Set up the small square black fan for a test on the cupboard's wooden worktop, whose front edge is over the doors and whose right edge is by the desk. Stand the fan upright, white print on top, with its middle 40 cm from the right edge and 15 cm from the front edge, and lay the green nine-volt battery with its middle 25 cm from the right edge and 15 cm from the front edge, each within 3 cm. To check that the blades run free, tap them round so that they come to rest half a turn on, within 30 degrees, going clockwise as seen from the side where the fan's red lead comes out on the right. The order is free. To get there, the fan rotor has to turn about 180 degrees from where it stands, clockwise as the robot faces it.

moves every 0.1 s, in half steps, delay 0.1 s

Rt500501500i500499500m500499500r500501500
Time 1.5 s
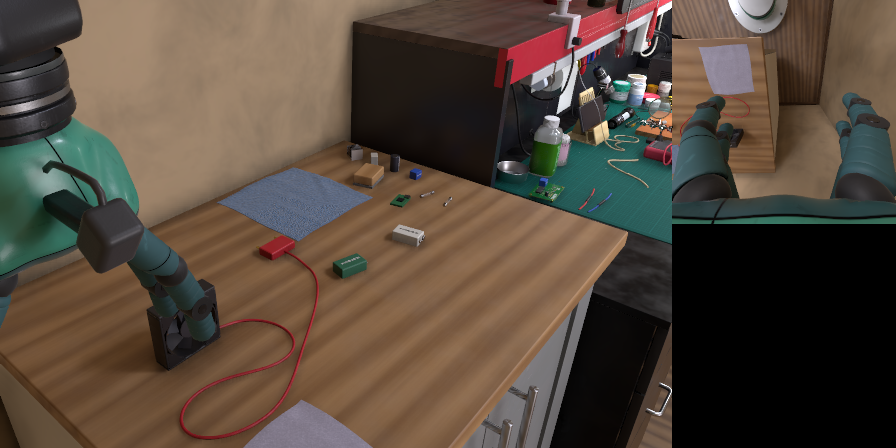C530 R462561315500600500435500424126t518426647i518574647m482574647r482426647e528466300

R504504509500504500500t500512500i500488500m500488500r500512500
R510510524500512500500
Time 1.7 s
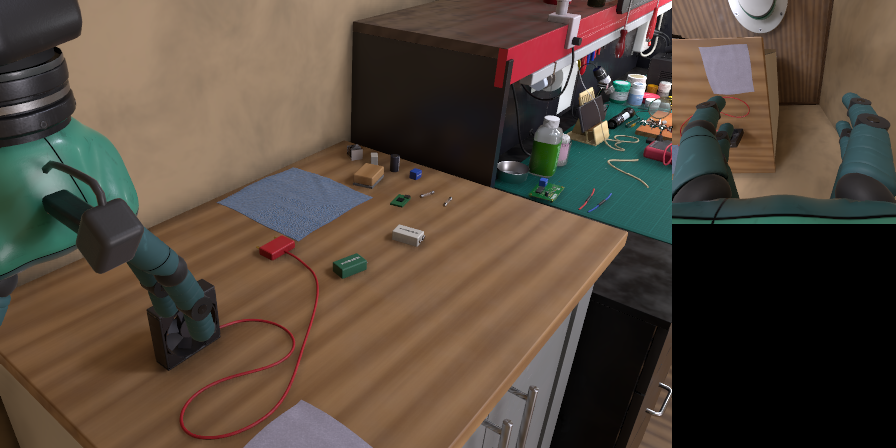C530 R462561316500600500435500424124t518430647i518570647m482570647r482430647e528466300

R517516545500520500500t500510499i500490499m500490499r500510499
R521522563500528500500t500506499i500490499m500490499r500510499
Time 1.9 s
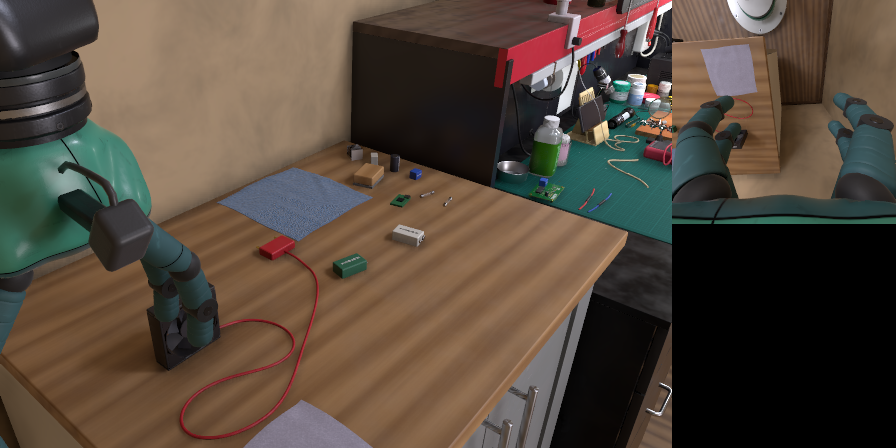C530 R464563320500600500430500429107t518438647i518561647m482561647r482439647e529466302

R526528574500532500500t500506500i500489500m500489500r500511500
R529530579500536500500t500506500i500488500m500488500r500512500
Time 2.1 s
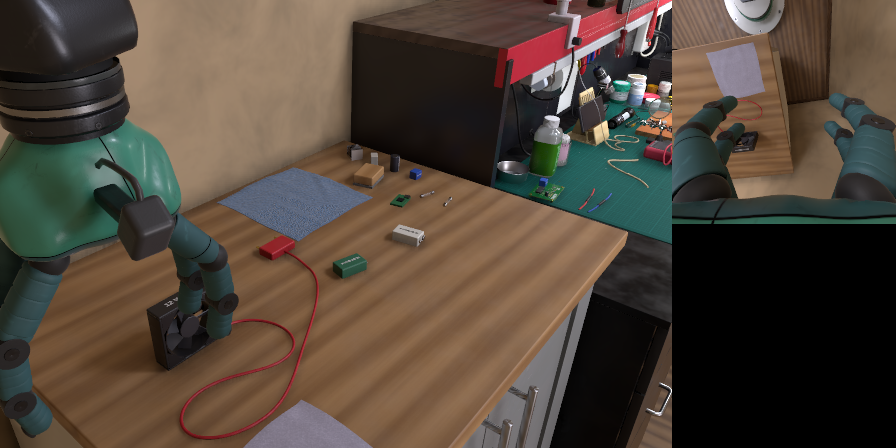C530 R466566328500600500422500437096t518442646i518555646m482555646r482445646e529467305

R530532583500538500500t500506500i500488500m500488500r500512500
R531532585502538500500t500507500i500488500m500488500r500512500
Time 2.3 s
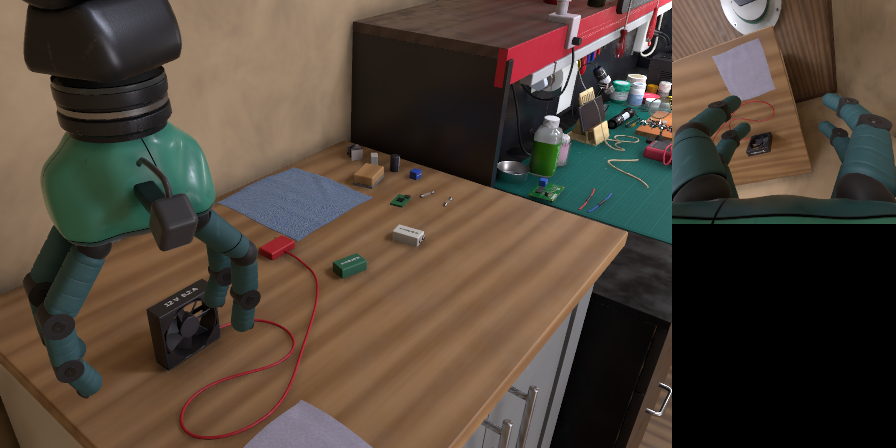C530 R469569336500600499414499449085t518446646i518547647m482547647r482453647e528467309

R530532583502538500500t500508500i500488500m500488500r500512500
R530530583502538500500t500509500i500488500m500488500r500512500
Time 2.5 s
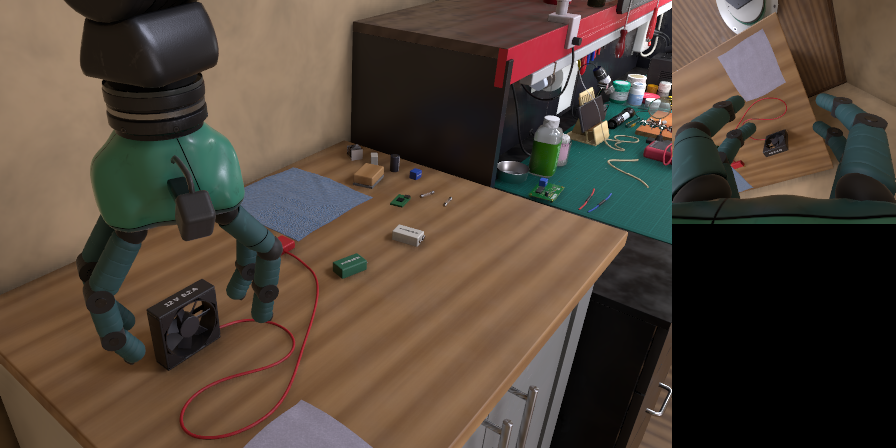C530 R473572345500600500408500461073t518451646i518540647m482540647r482460647e528469314

R531530585500538500500t500509500i500495500m500495500r500505500
R531532585500536500500t500509500i500495500m500495500r500505500
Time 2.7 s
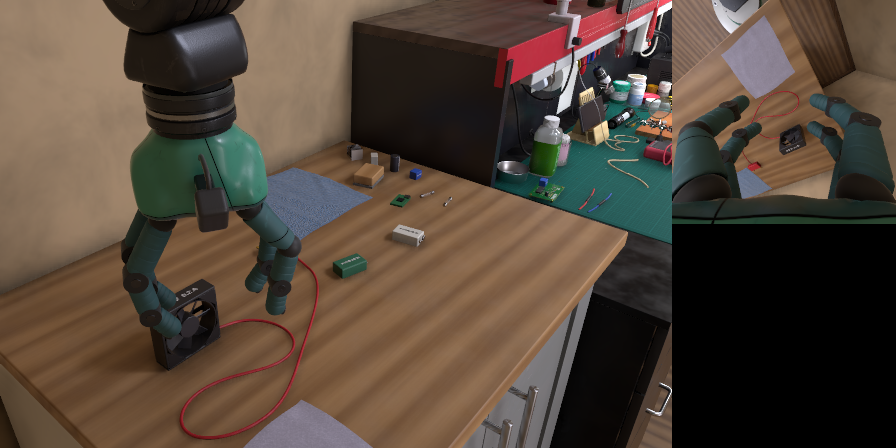C530 R476576354500600500403500474062t518457646i518534647m482535647r482466647e527470319

R531532585502536500500t500507500i500499500m500499500r500501500
R531532585502538500500t500508499i500485497m500485497r500515497
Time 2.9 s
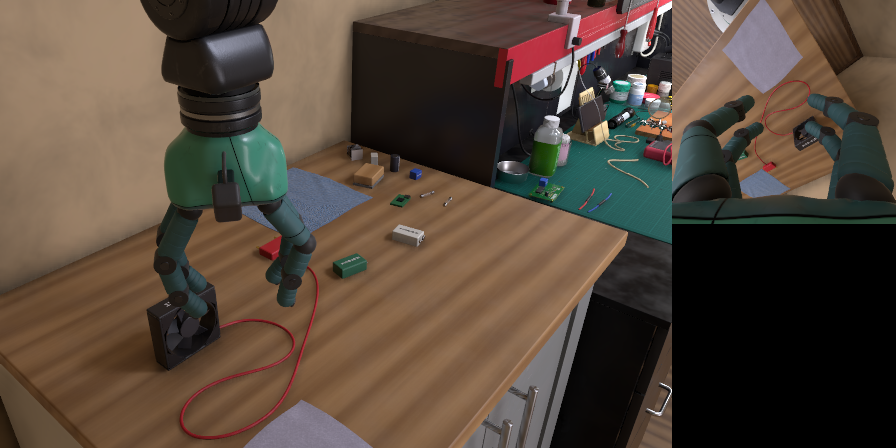C530 R479579363500600500401500487055t518462646i518533647m482533647r482467647e527472324

R530532583502538500500t500505500i500499500m500499500r500501500
R528530584500538500500t500505499i500494499m500494499r500506499
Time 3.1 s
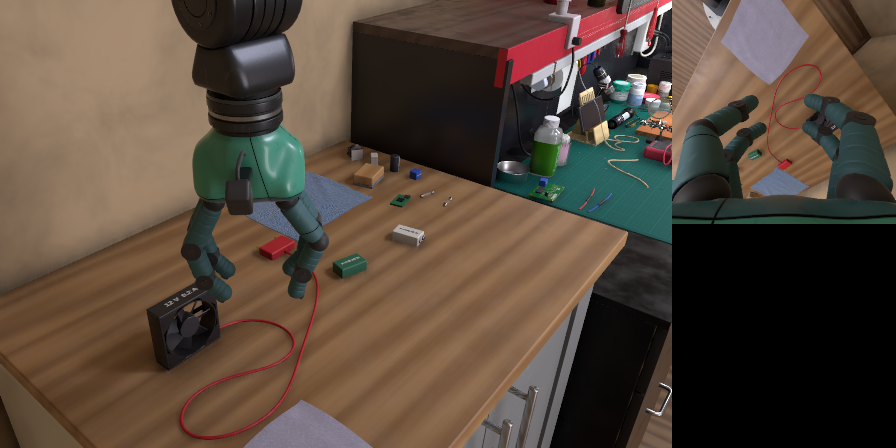C530 R482582372500600500400500501044t518466646i518526645m482526645r482474645e526475330

R530532583500538500500t500501500i500506501m500506501r500494501
R531532585502538500500
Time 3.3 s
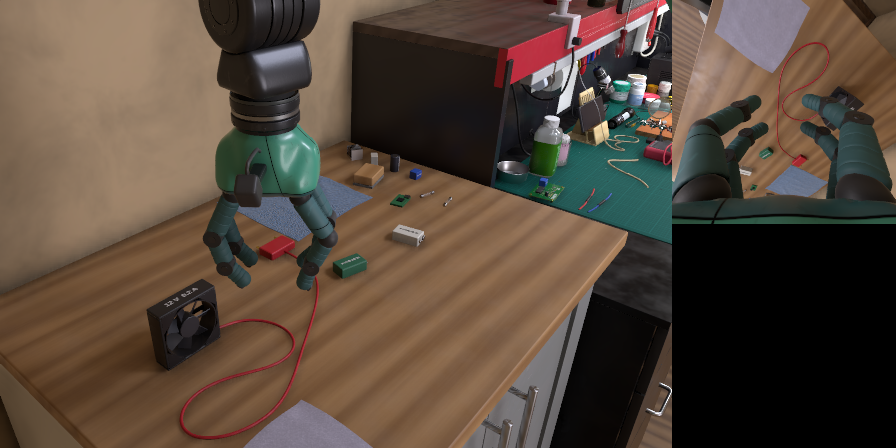C530 R485585380500600499401500515043t518468646i518528646m482528646r482472646e526478336

R530532583502538500500t500500501
R530530583502538500500
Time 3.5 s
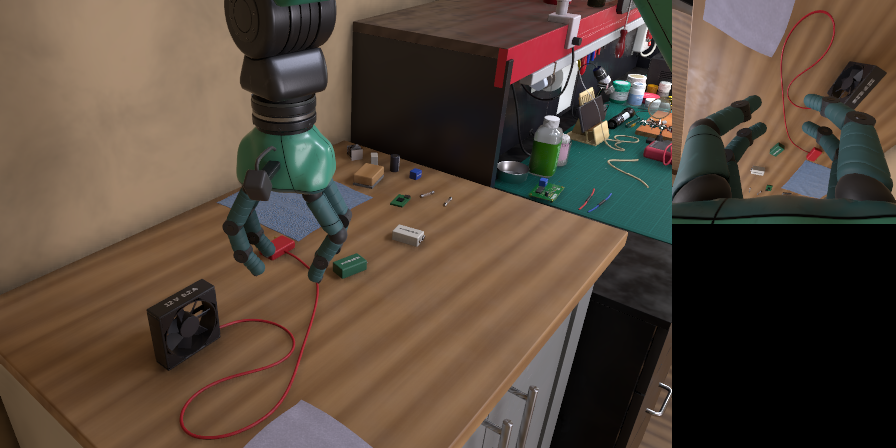C530 R488589389500600500404500528048t518468646i518531646m482531646r482469646e526482341

R530532583500536500500
R530532583500536500500
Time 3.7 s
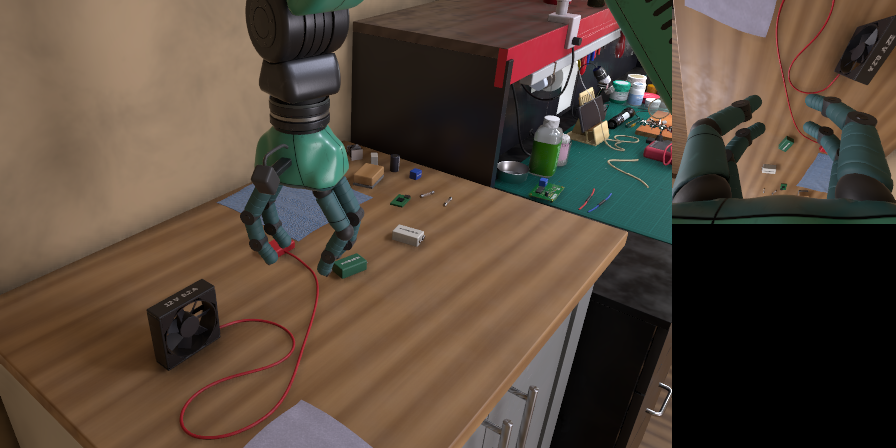C530 R491592398500600500409500540048t518468647i518532646m482532646r482468646e527486347

R531532585502538500500
R531532585502538500500
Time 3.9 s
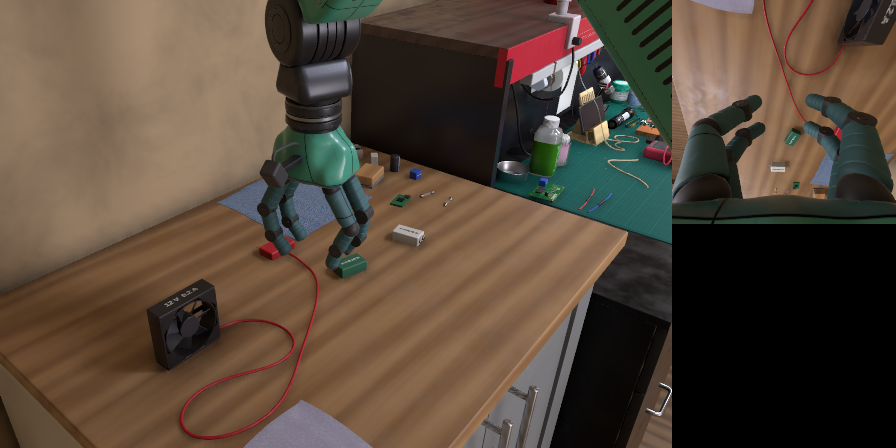C530 R495595407500600500415500553048t518468647i518532646m482532646r482468646e528491354

R530534583502538500500
R531536585500538500500
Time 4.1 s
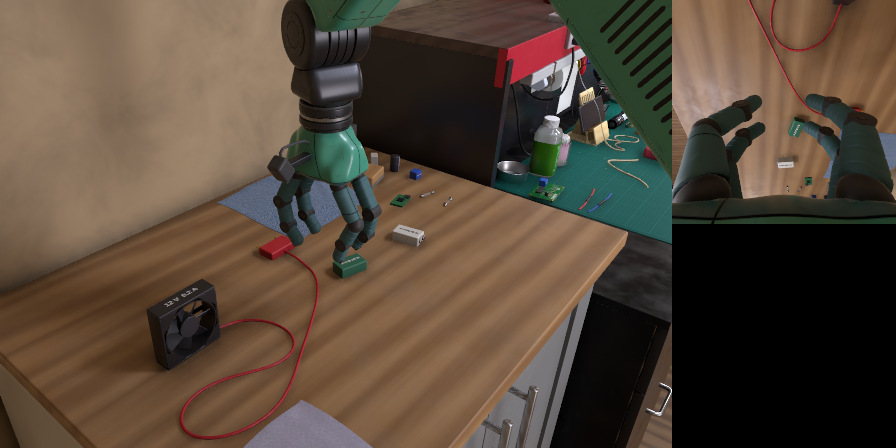C530 R498599416500600500423500564048t518468647i518532646m482532646r482468646e529496360

R530538583500534500500
R529540577502530500500
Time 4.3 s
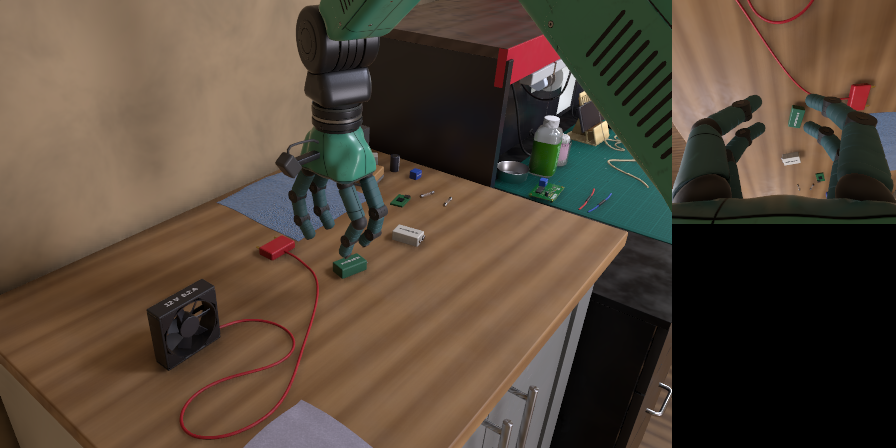C530 R501603424500600499432501573048t518468647i518532646m482532646r482468646e530503365

R522534558502522500500
R513524538502514501500
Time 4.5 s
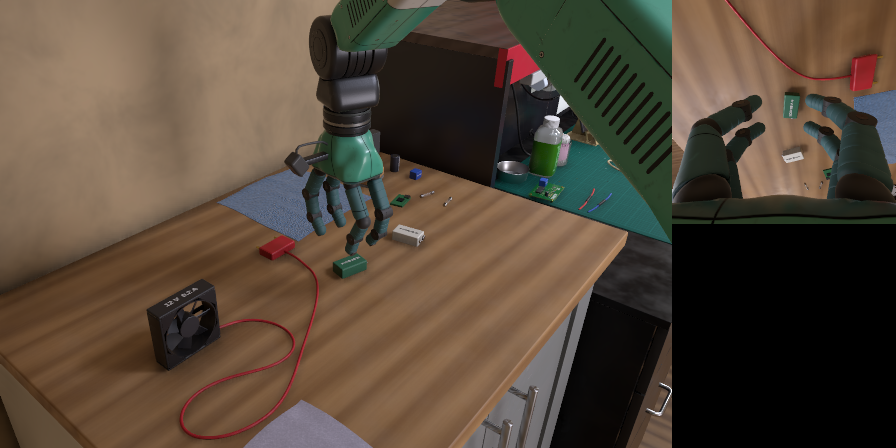C530 R504607431500600500439501579048t518468647i518532646m482532646r482468646e531509370

R507514521502508501500
R503508512
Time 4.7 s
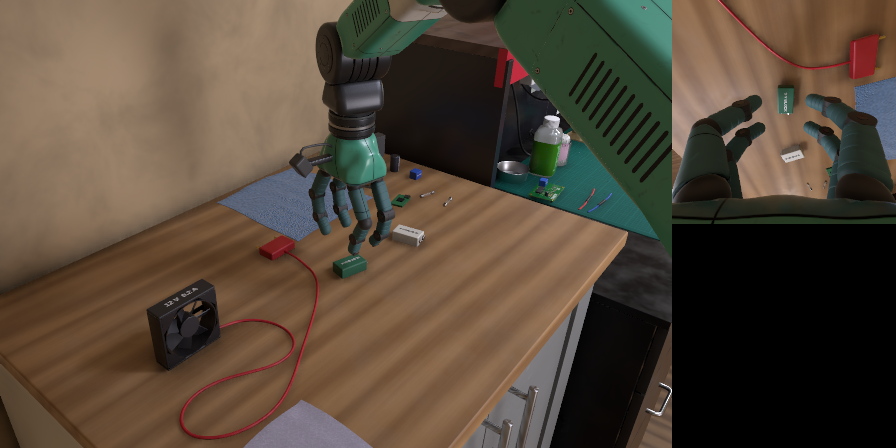C530 R504608433500600500441500581048t518468647i518532646m482532646r482468646e531512371

R501504506500502500500
R500502502
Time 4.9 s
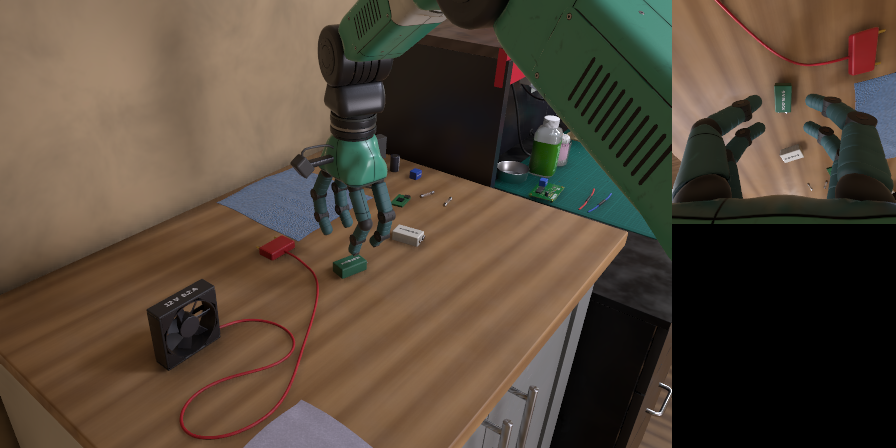C530 R504609434500600500442500581048t518468647i518532646m482532646r482468646e532512372

hold
R500500500
hold
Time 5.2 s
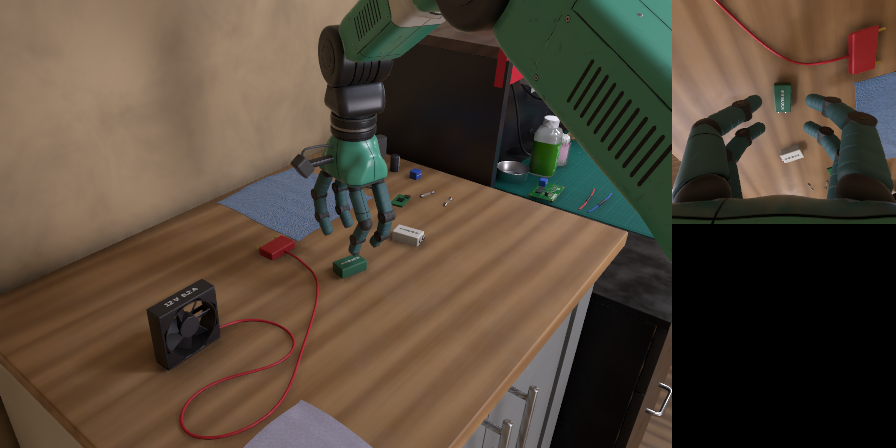C530 R505609434500600500442500581048t518468647i518532646m482532646r482468646e532513372

R500504500t500501500i500499500m500499500r500501500
R500520498t500505499i500493499m500493499r500507499
R499536496500502498500t500503500i500496500m500496500r500504500
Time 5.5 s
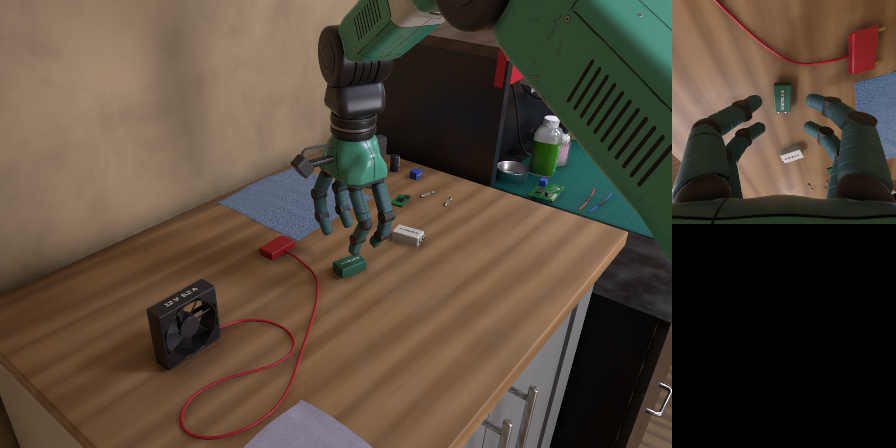C530 R505609434500600500442500581047t518469647i518532646m482532646r482469646e531513372

R499544496t500505499i500494499m500494499r500506499
R500542498500502500500t500499501i500501501m500501501r500499501
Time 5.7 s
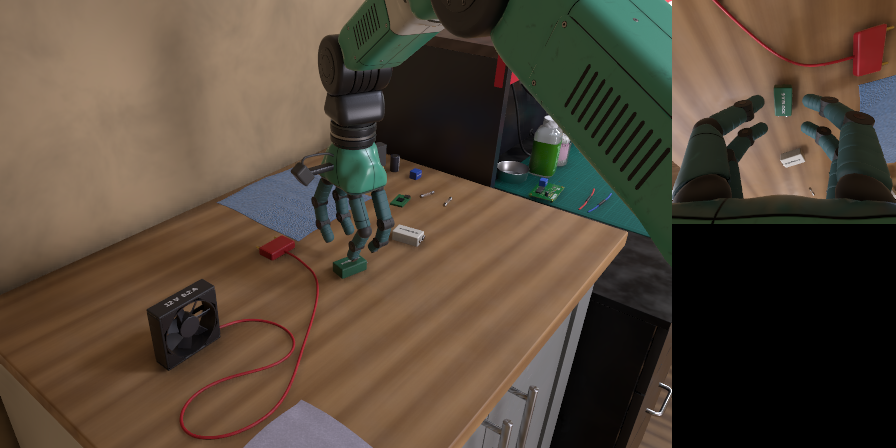C530 R504614434501600500443501582040t518472646i518528646m482528646r482472646e531516373

R502538500t500504499i500494499m500494499r500506499
R500528500t500501500i500499500m500499500r500501500
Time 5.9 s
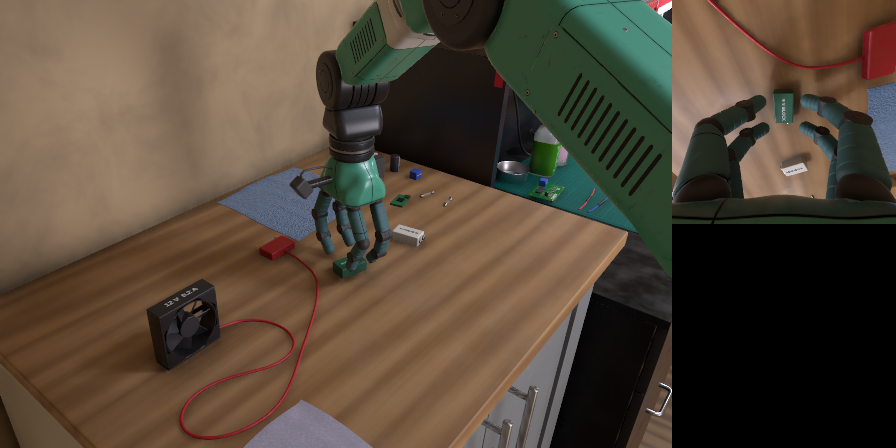C530 R504618434500600500443501582039t518472646i518527646m482527646r482473646e530518374

R500516500t500501500i500501500m500501500r500499500
Rt500499501r500497501
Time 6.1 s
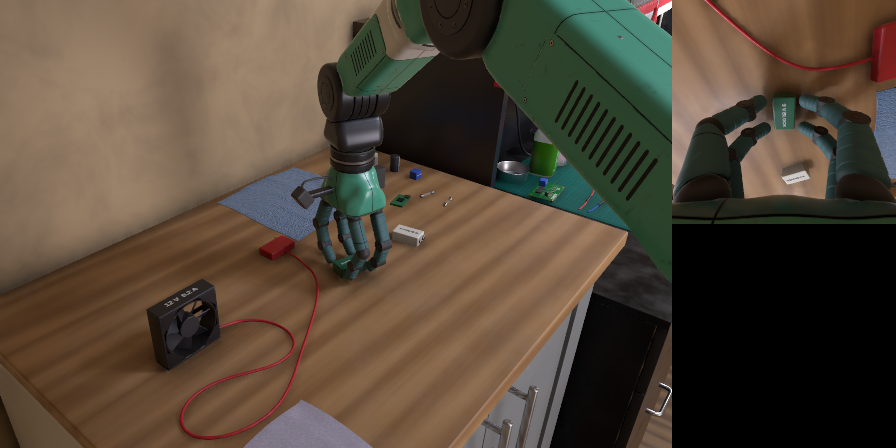C530 R504621434500600500443500582034t518474646i518525646m482525646r482476646e530519375

Ri500502501m500502501
Rt500506500i500494500m500494500r500506500
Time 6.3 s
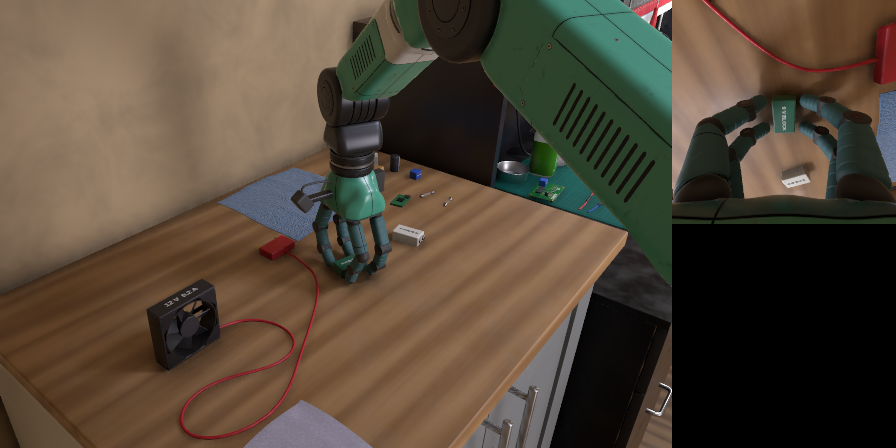C530 R505621434500600500443500582037t518473647i518527646m482527646r482473646e530519375

Rt500502500i500498500m500498500r500502500
Rt500507498i500491498m500491498r500510498
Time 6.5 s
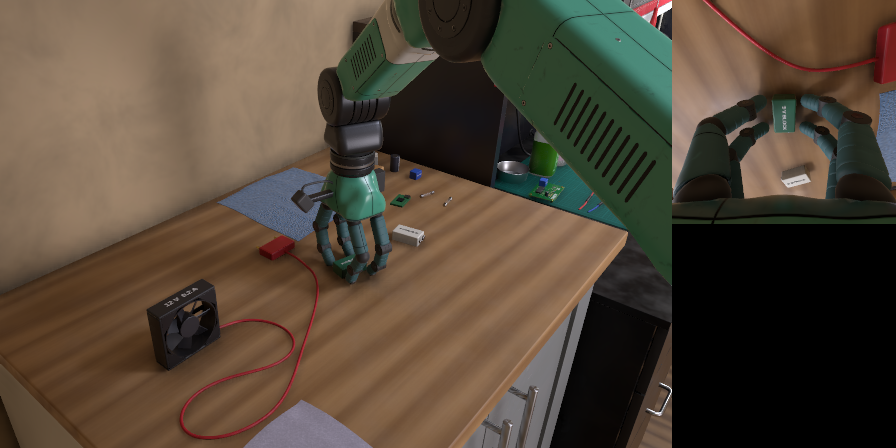C530 R505621434500600500443500582032t518477647i518524646m482524646r482476646e530519375

Rt500505500i500496500m500496500r500505500
hold
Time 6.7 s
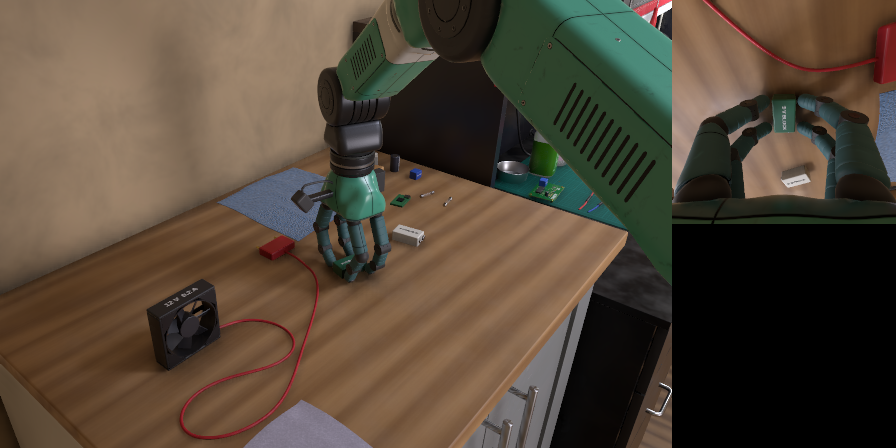C530 R505621434500600500443500582026t518479646i518521646m482521646r482479646e530519375

Rt500499500r500500501
Rt500504498i500492497m500492497r500508497
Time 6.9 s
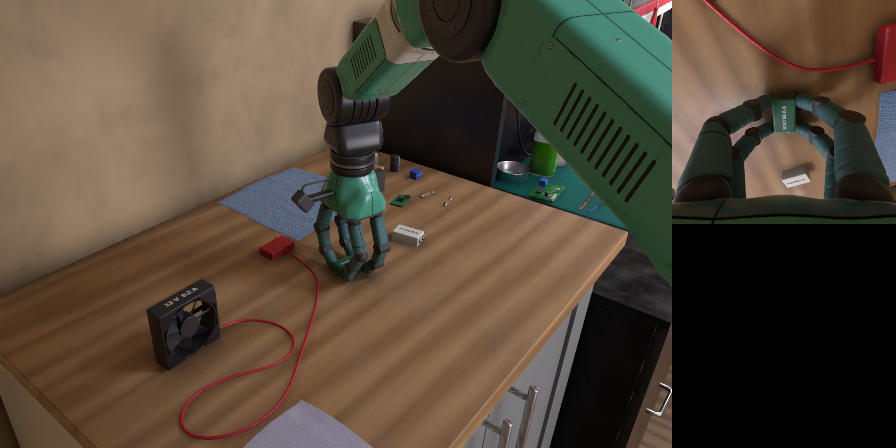C530 R505621434500600500443500582024t518481647i518521646m482521646r482480646e530519375

Rt500510496i500484494m500484494r500516494
R500498500t500512495i500482493m500482493r500518492
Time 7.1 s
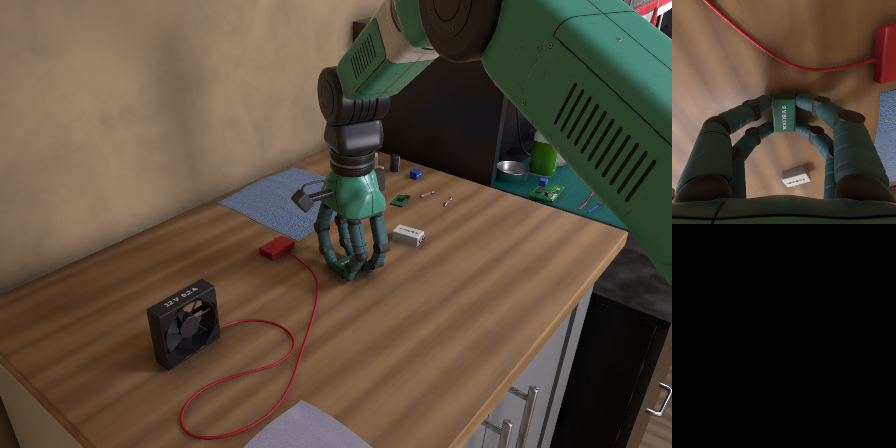C530 R505621434500600500443500582022t518481646i518519646m482519646r482481646e530519375

R500488500i500484494r500517493
R500478500t500511496m500484494
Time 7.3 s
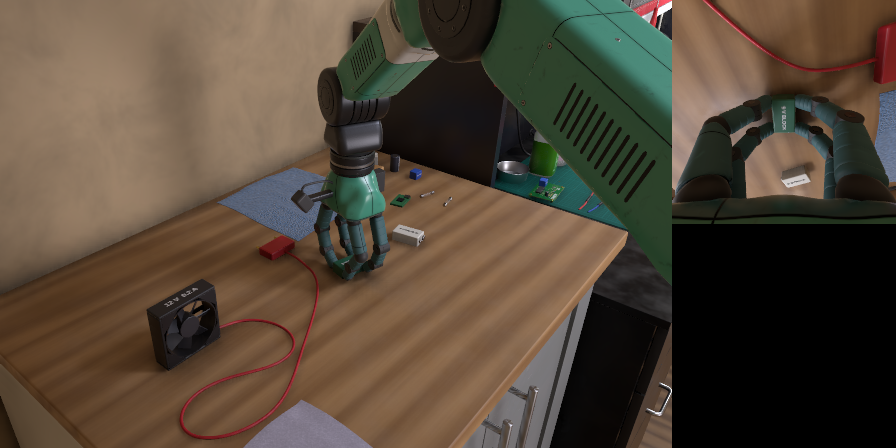C530 R505621434500600500443500582021t518482645i518518645m482519645r482482645e530518374

R500468500
R500462500
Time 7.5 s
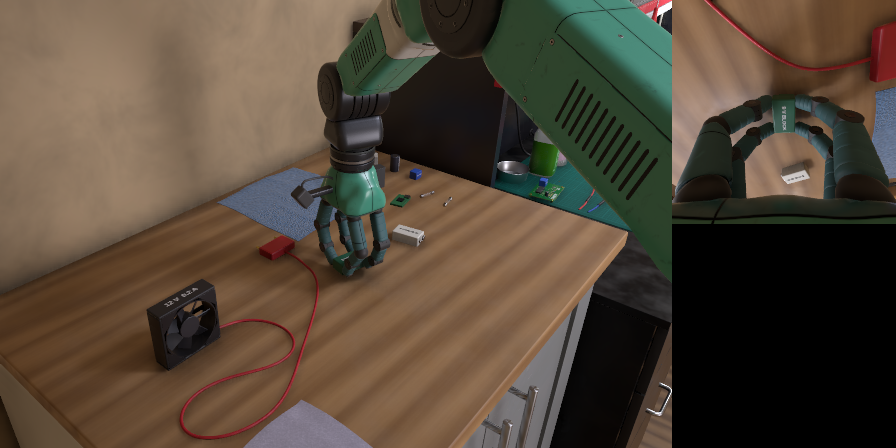C530 R505618434500600500443500582021t518482645i518518645m482519645r482482645e531517374

R498466500
R500478500
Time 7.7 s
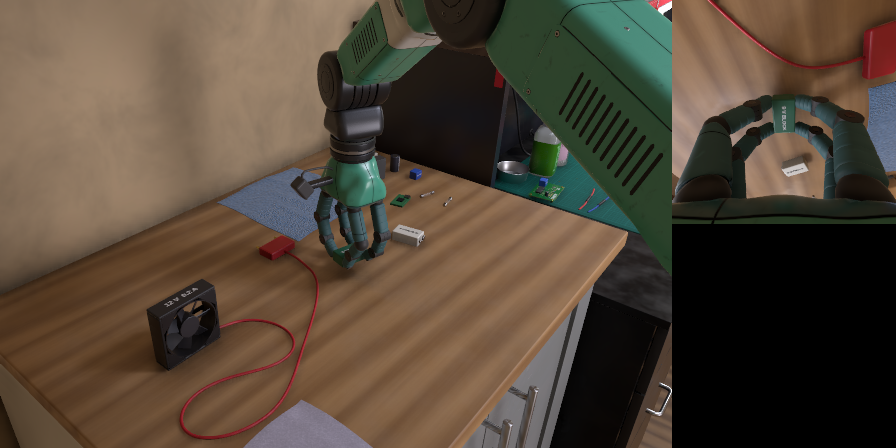C530 R505614434500600500443500582021t518482645i518518645m482519645r482482645e531515373

R500488500
R500492500
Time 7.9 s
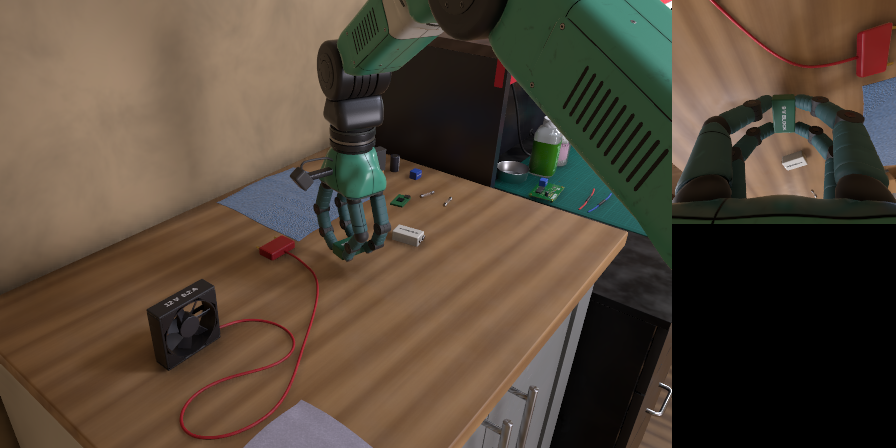C530 R504612434500600500443500582021t518482645i518518645m482519645r482482645e531514372

R500496500
hold
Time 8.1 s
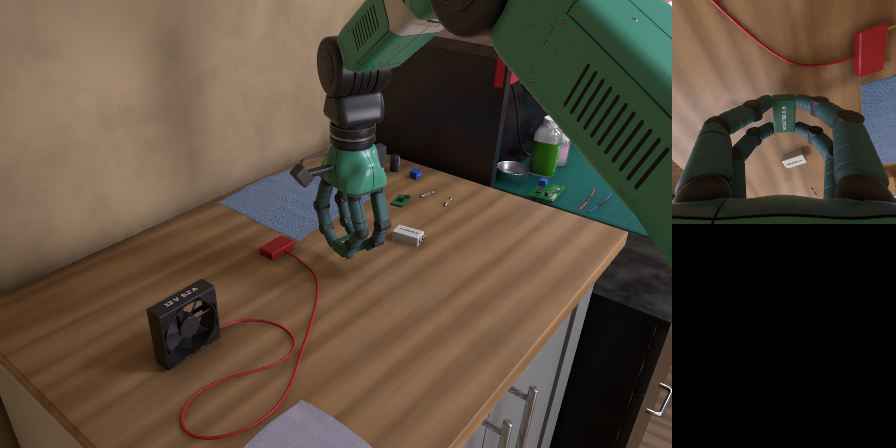C530 R504612434500600500443500582021t518482645i518518645m482519645r482482645e531514372

hold
R502498500
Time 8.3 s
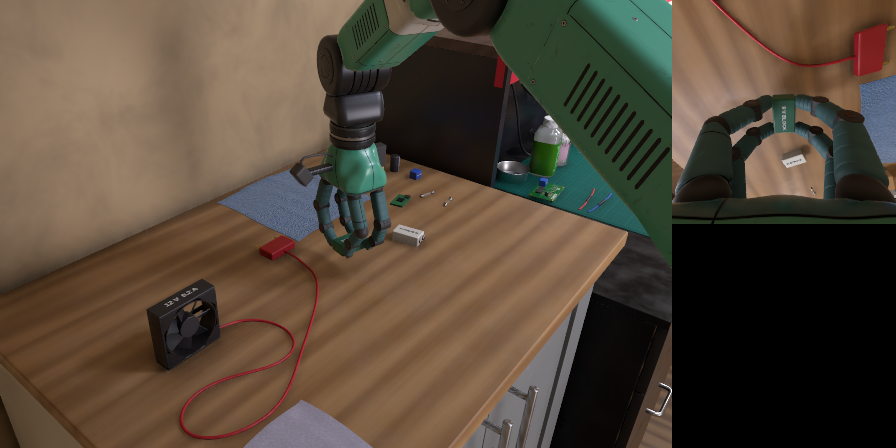C530 R504611434500600500443500582021t518482645i518518645m482519645r482482645e531514372

R519494502
R538488505
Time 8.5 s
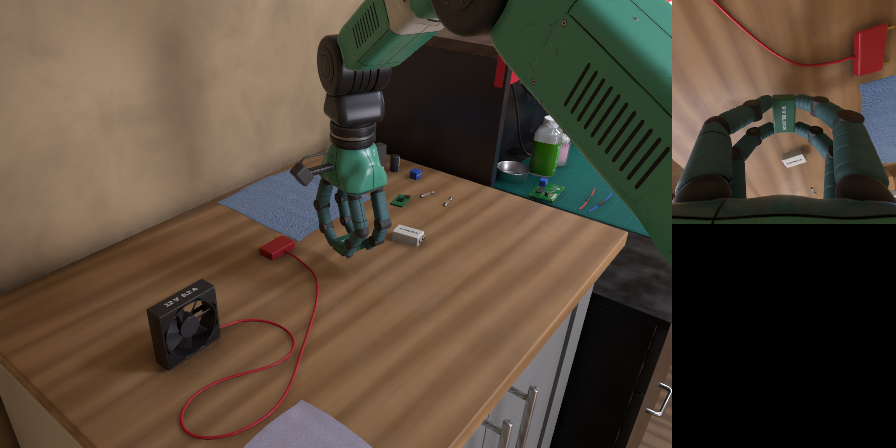C530 R506611434500600500443500582021t518482645i518518645m482519645r482482645e532513372

R563488507
R580492508
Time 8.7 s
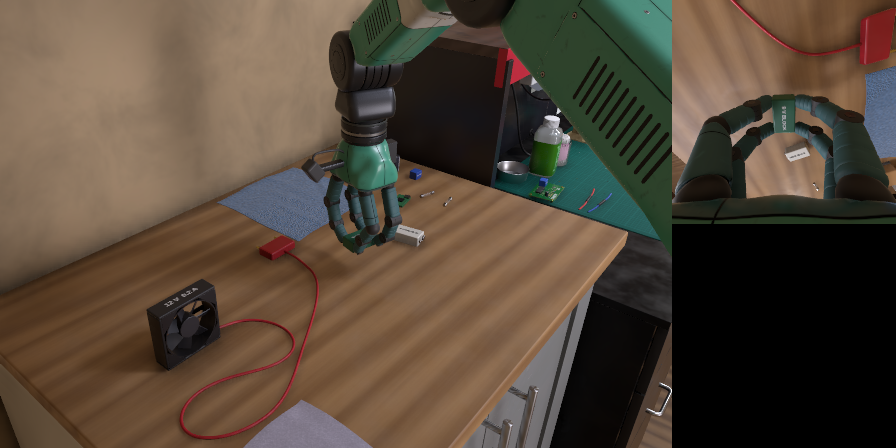C530 R512610435500600500443500582021t518482645i518518645m482519645r482482645e535511373

R595496510
R603500510
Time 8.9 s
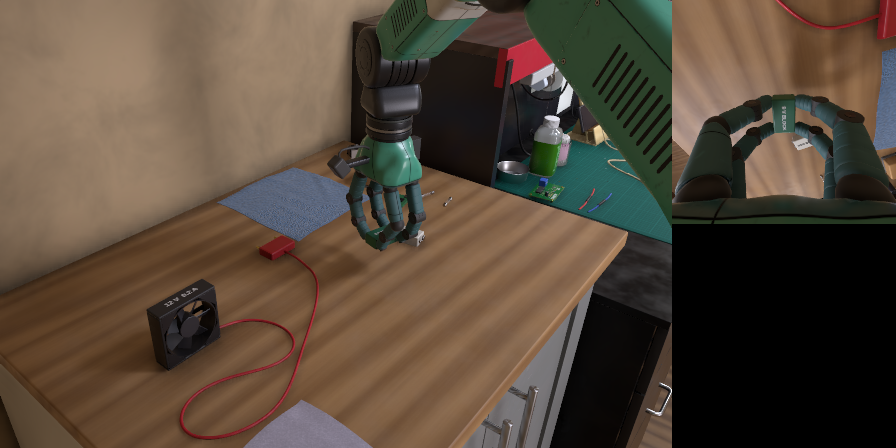C530 R521609435500600500443500582021t518482645i518518645m482519645r482482645e541509373

R606502512
R603504510
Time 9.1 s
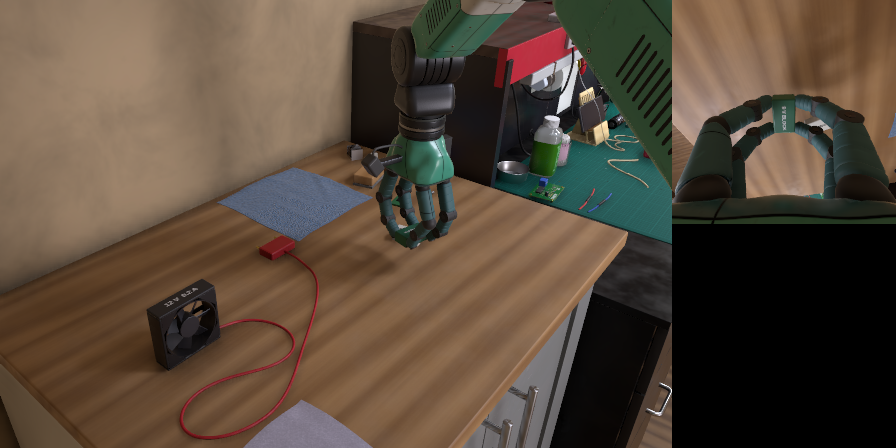C530 R532609437500600500443500582021t518482645i518518645m482519645r482482645e547507374

R597512510
R585520511
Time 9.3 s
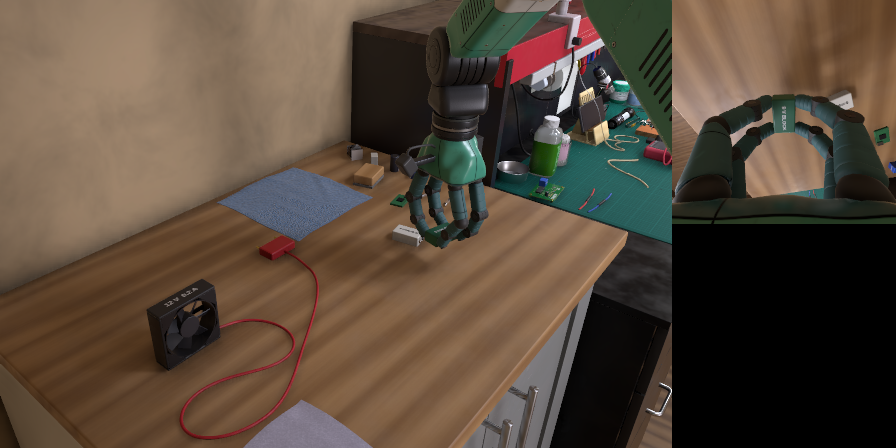C530 R543610438500600500443500582021t518482645i518518645m482519645r482482645e553507375

R557534507
R530544503
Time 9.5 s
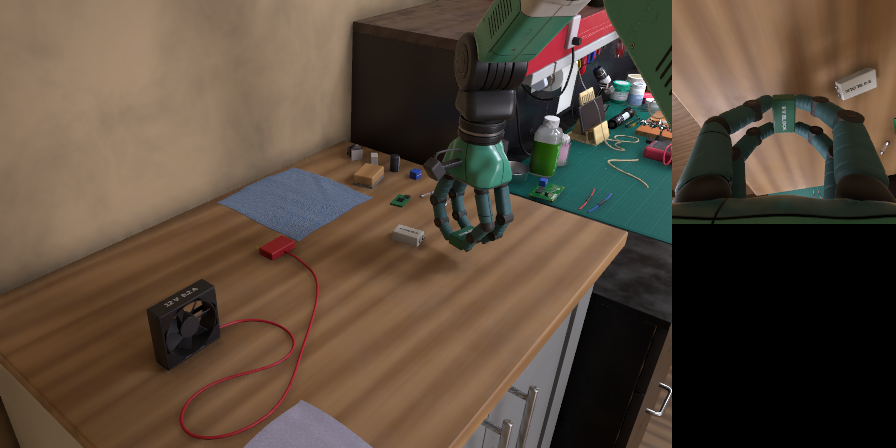C530 R550614439500600500443500582021t518482645i518518645m482519645r482482645e557509377

R511538502
R504528499
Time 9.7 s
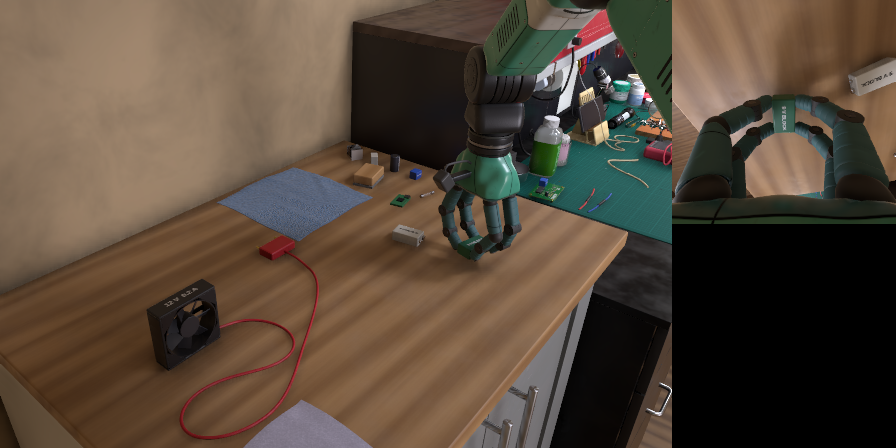C530 R551618439500600500443500582021t518482645i518518645m482519645r482482645e557511378

R500516500502500500500
R500510500t500508497i500488496m500487496r500512496
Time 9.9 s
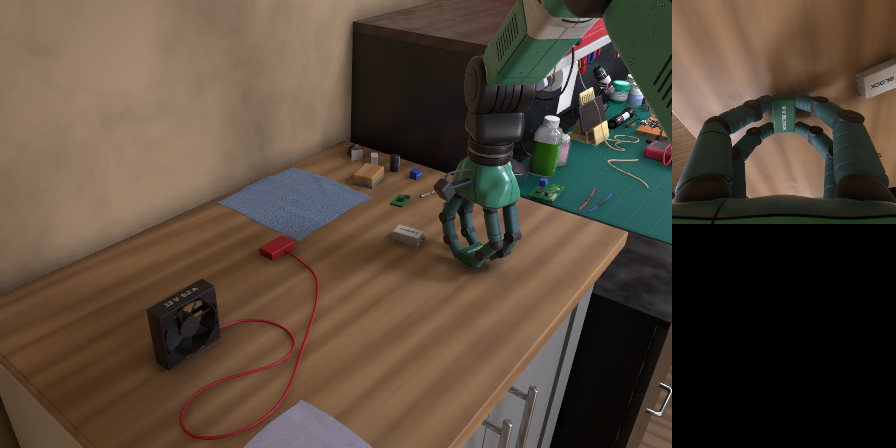C530 R551620439500600500443500582021t518482645i518518645m482519645r482482645e557512379

R498504500t500503499i500496499m500496499r500504499
R500500500t500499500i500501500m500501500r500499500
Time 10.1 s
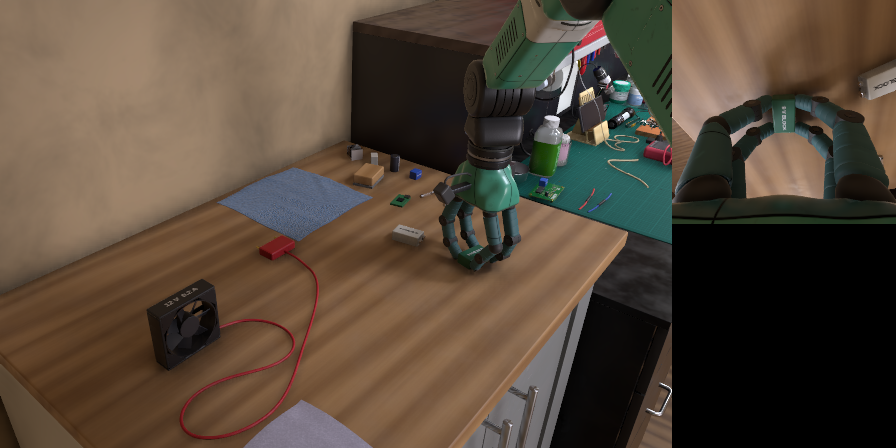C530 R551621439500600500443500582022t518481645i518519646m482519646r482481646e557512379

Rt500497500i500503500m500503500r500497500
R500498500t500495500i500505500m500505500r500495500
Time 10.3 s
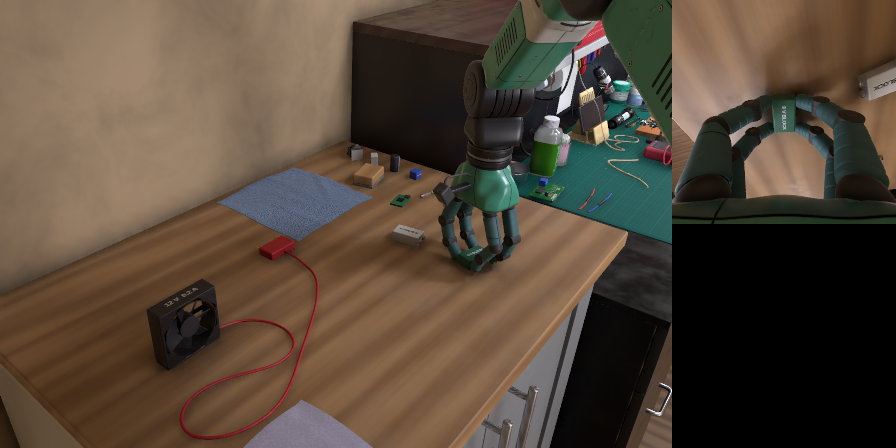C530 R551620439500600500443500582025t518480646i518521646m482521646r482480646e557512379

Rt500482500i500517500m500517500r500481500
Rt500482501i500518501m500518501r500482501
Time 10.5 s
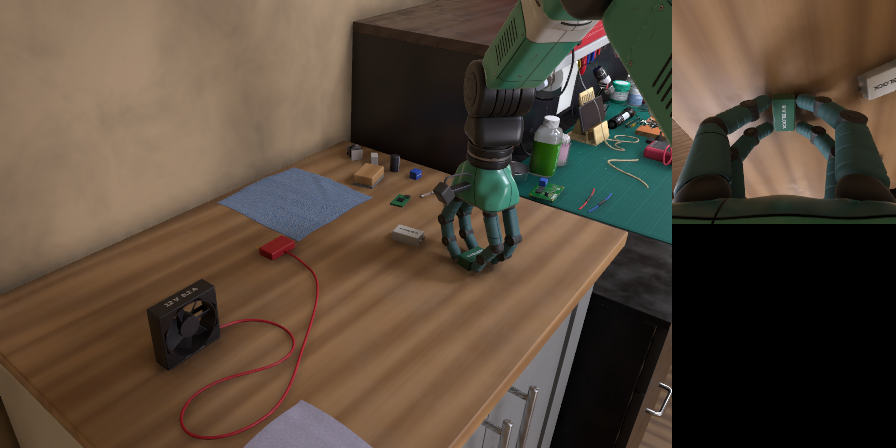C530 R551620439500600501443500582037t518473646i518526646m482526646r482474646e557512379

hold
Rr500494500
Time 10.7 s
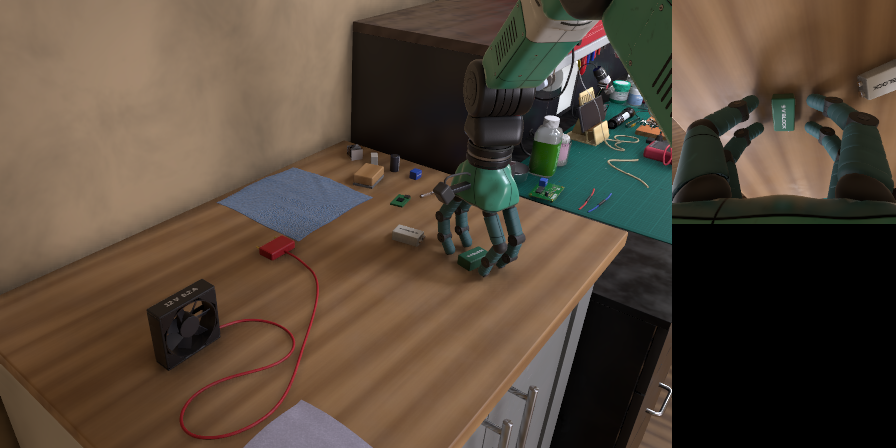C530 R551620439500600501443500582060t518461646i518537647m482538647r482463647e557512379

hold
R500488500
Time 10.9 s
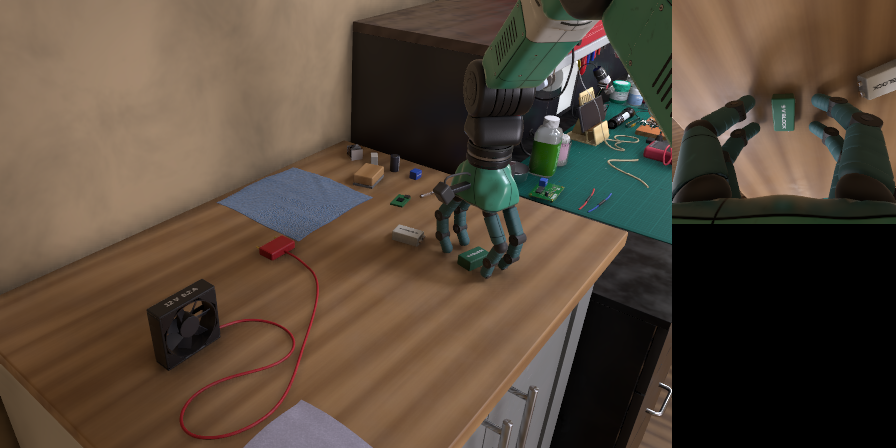C530 R551620439500600501443500582063t518460647i518539647m482539647r482461647e557512379

R500468500
R490446494500494500500t500488500i500512500m500512500r500488500
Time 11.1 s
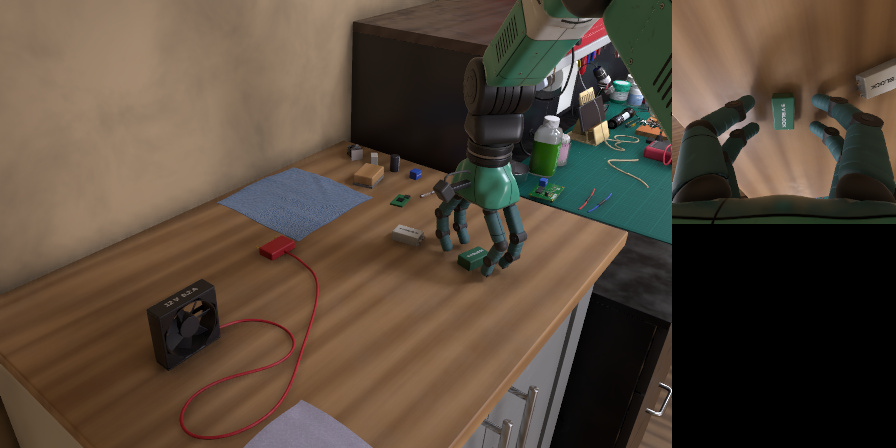C530 R551617439500600501443500582063t518460647i518539647m482540647r482460646e557510378

R472432484500484500500t500481500i500520500m500519500r500481500
R453434474500474500500
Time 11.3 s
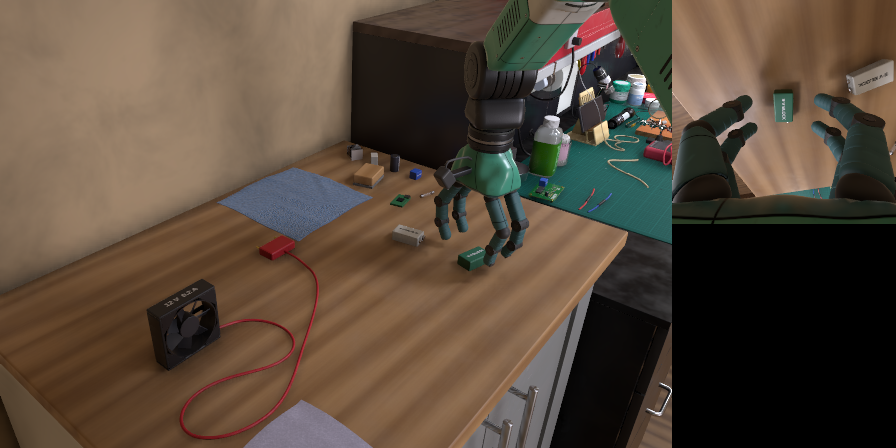C530 R549611438500600501439500579084t518449647i518549647m482549647r482450647e556506375

R438448465500468500500
R432462463498462500500
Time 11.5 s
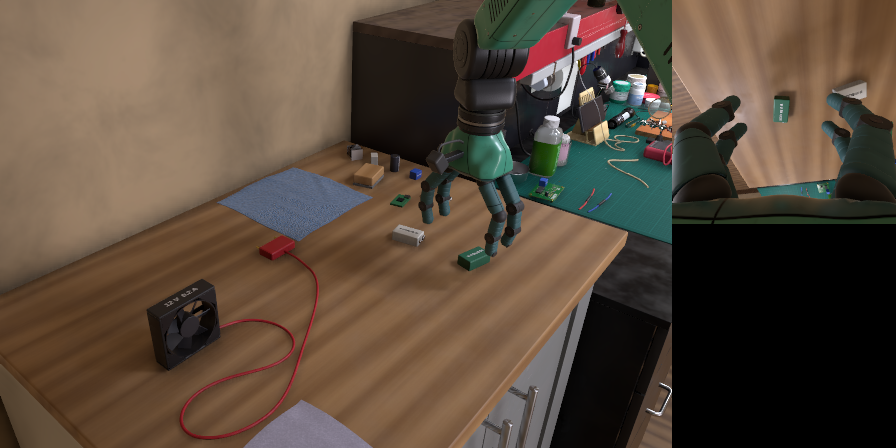C530 R542605434500600501430499572100t518442647i518558647m482557647r482442647e553501371

R430468463498460500500
R432470463500460500500m500501500
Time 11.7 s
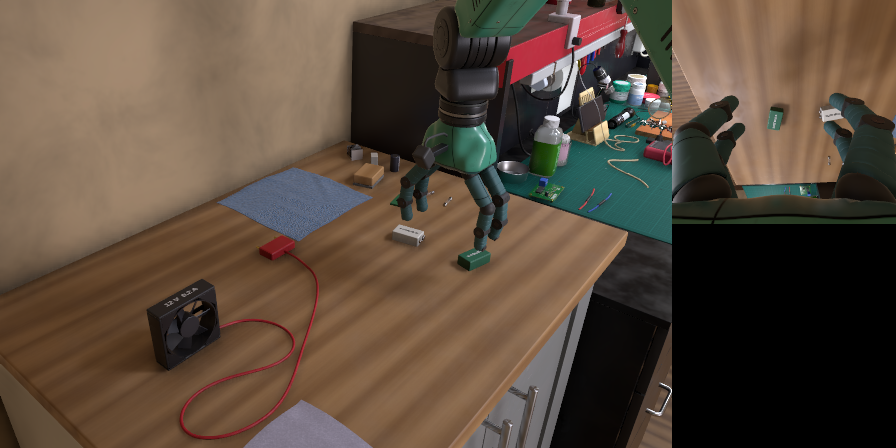C530 R535601430500600500421500561101t518442647i518559647m482558647r482442647e549498368

R429472461500460500500
R429478461500460500500
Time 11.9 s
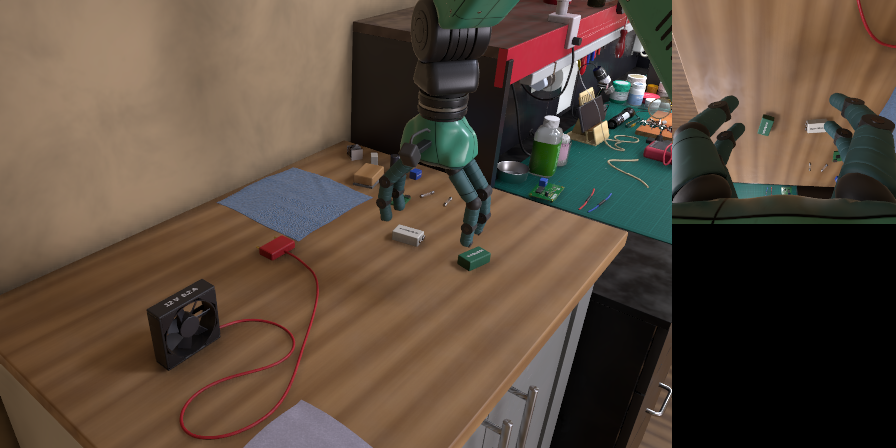C530 R528598426500600501413500549102t518441647i518559647m482559647r482442647e545495365

R429484461498462500500
R432490463498462500500
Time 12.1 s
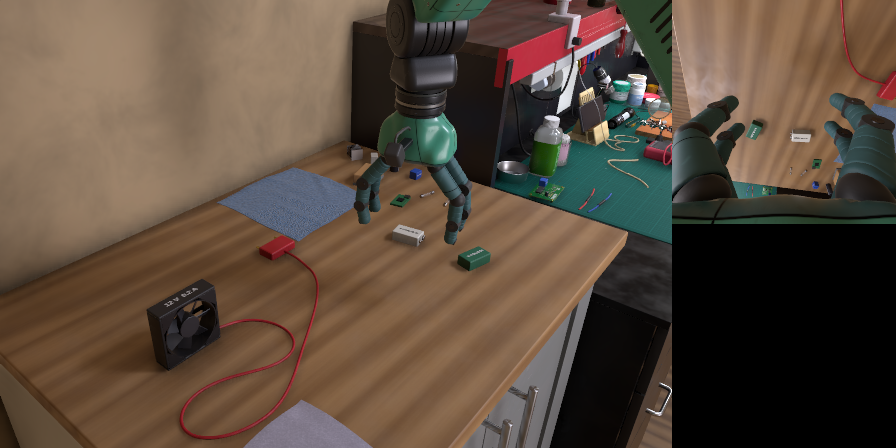C530 R521597422500600501407500536102t518441647i518559647m482559647r482442647e541493362

R429494461500460500500
R429498461500460500500
